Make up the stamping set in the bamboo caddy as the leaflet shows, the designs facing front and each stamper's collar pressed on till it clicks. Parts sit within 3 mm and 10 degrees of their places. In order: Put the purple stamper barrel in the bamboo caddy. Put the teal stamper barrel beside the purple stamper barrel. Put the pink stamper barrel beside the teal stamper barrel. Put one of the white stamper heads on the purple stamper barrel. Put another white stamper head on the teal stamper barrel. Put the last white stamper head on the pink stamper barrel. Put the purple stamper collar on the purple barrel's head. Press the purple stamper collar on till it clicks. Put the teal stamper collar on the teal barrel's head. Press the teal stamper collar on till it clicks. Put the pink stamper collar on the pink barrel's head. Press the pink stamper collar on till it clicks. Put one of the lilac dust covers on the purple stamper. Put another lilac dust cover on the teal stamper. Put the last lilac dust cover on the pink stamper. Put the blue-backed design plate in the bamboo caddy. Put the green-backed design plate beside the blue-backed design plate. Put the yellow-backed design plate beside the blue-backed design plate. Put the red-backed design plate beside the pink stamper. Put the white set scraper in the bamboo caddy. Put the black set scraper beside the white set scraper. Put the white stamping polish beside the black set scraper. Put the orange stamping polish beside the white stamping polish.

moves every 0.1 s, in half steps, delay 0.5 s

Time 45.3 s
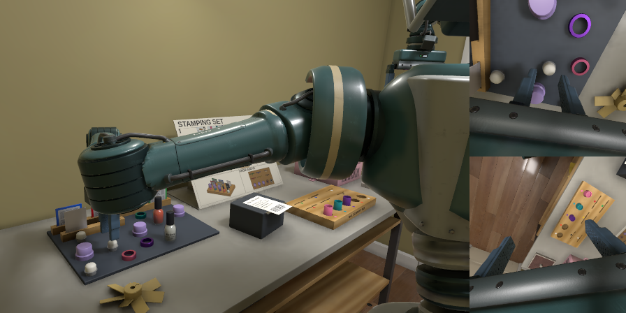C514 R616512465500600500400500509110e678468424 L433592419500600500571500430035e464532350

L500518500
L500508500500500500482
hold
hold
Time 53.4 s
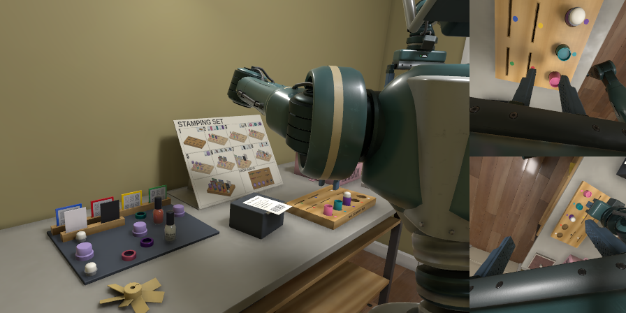C514 R616512465500600500400500509110e678468424 L572579481501600501571500430036e508506453

L382500431500502503500
L380502429
L382504431
L380508429
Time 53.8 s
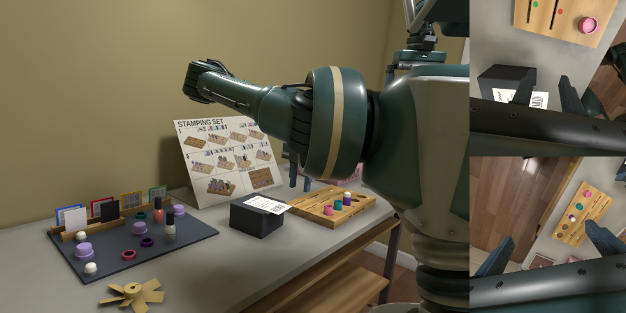C514 R616512465500600500400500509110e678468424 L543576464501600500571500430036e476505432

L380516429
L380520429497500503500e502560343
L380522429e520558349
L380522429e535546360
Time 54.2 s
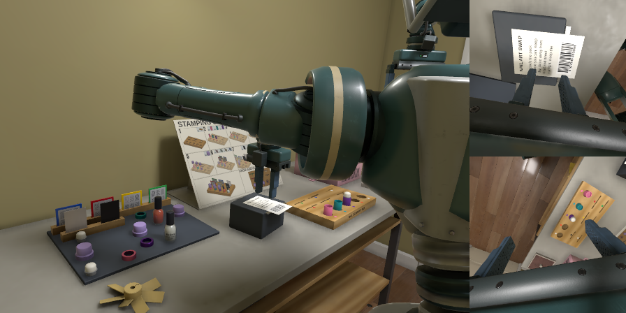C514 R616512465500600500400500509110e678468424 L517576449501600501571500429036e459514401

L379522428e542528378
L382522431e545520402
L380522429e544512418
L383520429e538504439
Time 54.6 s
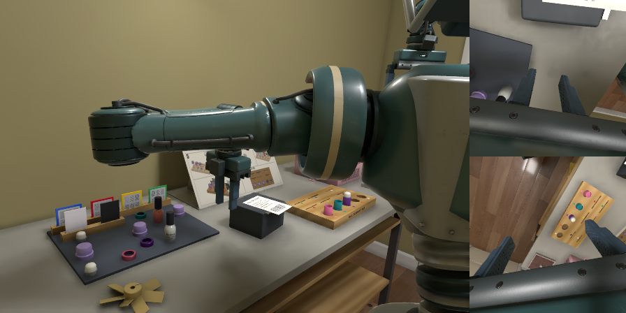C514 R616512465500600500400500509110e678468424 L492580433501600501571500429036e458527366

L381522428e531498452
L384522430e523498467
L390520433e512498484
L405518444e505496491
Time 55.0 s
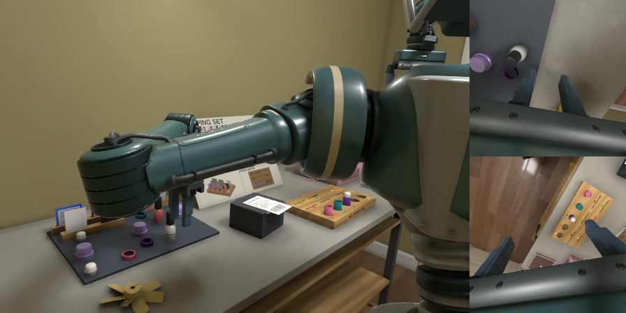C514 R616512465500600500400500509110e678468424 L466584418501600501571500429036e468532342

L429518459499500501500
L455514475
hold
hold
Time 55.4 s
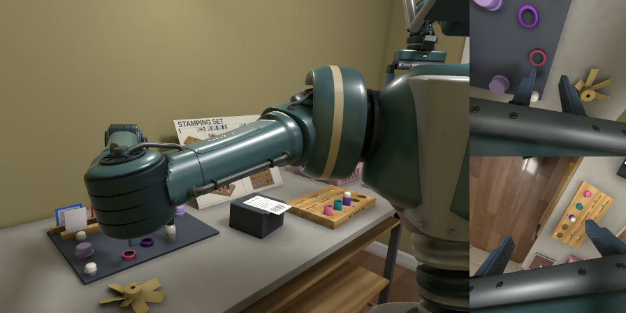C514 R616512465500600500400500509110e678468424 L441589403501600501571500429036e473532334

L500500500
hold
L500508497
L501520496e504512498
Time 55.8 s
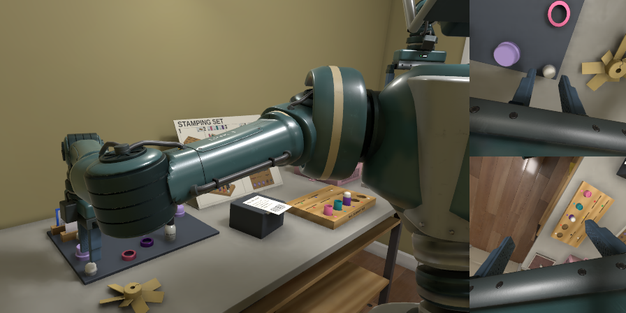C514 R616512465500600500400500509110e678468424 L431592396500600500571500429036e473531334

L501528496e506514497
L500528497e503510500
L500522500
L500514500
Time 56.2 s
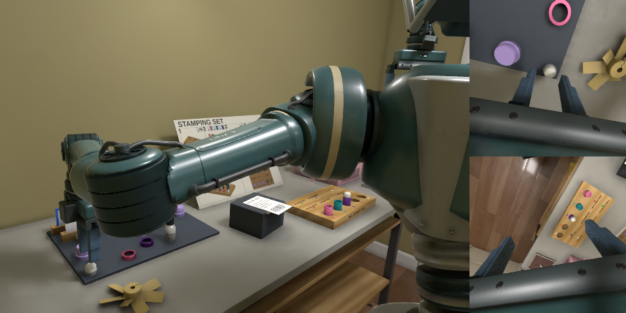C514 R616512465500600500400500509110e678468424 L431592396500600500571500429036e473531334

L500506500500498500481
hold
L500500500500500500500
hold
